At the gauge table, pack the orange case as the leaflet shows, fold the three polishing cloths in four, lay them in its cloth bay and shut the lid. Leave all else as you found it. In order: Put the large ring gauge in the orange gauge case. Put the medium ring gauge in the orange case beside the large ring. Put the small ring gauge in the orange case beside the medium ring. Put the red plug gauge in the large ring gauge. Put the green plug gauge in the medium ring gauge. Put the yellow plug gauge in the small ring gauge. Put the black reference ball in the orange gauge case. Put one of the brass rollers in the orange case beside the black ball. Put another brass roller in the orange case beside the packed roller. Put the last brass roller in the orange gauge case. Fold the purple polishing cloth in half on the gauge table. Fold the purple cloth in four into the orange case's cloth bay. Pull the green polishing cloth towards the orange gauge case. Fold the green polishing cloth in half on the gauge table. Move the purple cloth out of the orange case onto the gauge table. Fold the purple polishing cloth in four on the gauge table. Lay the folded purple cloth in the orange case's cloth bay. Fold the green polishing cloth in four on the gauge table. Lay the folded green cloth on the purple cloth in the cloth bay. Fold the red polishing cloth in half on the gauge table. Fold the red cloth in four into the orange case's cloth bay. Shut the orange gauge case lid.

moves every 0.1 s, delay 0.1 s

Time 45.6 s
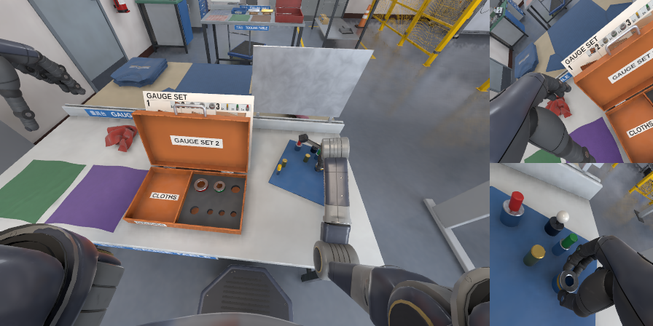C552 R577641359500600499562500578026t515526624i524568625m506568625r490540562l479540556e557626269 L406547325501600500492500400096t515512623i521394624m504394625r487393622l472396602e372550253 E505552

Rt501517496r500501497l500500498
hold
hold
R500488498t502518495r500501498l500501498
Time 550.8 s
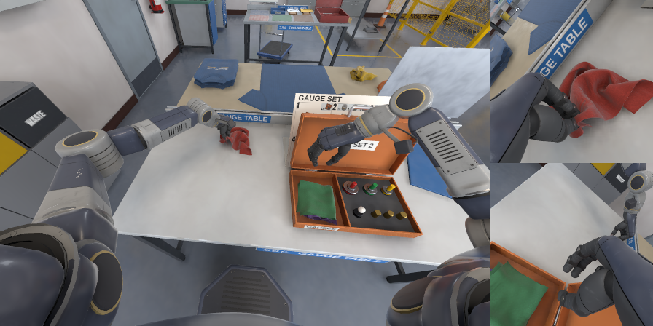C552 R559603334500600500401500512026t515526624i524567625m506567625r490540566l479539560e617578269 L476633394500600500457500410000t512458624i520448626m506453624r490457556l478458551e411571313 E505552

L497479488499504500500
L498481487500504500500
L498484488500504500500
L498488491499503500500
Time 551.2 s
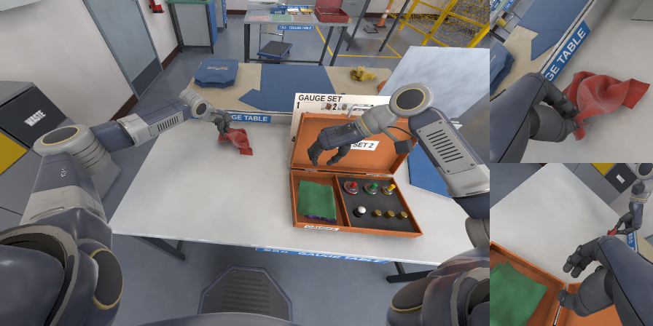C552 R559603334500600500401500512026t515526624i524567625m506567625r490540566l479539560e617578269 L476624389500600500452500412000t512458624i520448626m506453624r490457556l478458551e406567311 E505552

L499492494499502500500
L500496496
hold
hold
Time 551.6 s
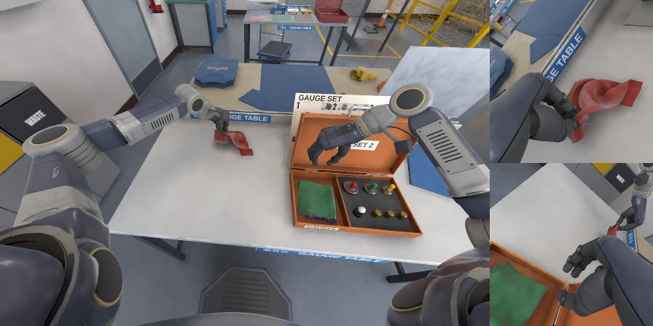C552 R559603334500600500401500512026t515526624i524567625m506567625r490540566l479539560e617578270 L475621386500600499449499414000t512458624i520448626m506453624r490457556l478458551e405566310 E505552

hold
hold
L499494496500501500500
L499487493500503500500
L499481490501504500500e494490497
